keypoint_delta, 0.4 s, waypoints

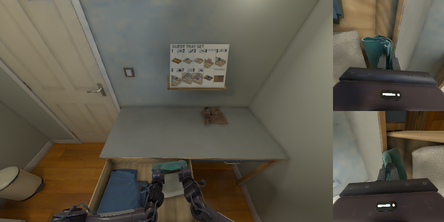R 108 796 293, -10 57 81, 4 82 -57, 11. L -60 795 278, -3 57 82, -5 -82 57, 13. Base. Head 0 43. Camera 1618, 0 68 73, 100 0 0

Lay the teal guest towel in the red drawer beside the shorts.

R500509501501500500500492507 L500508502501502497500493505 B500500500
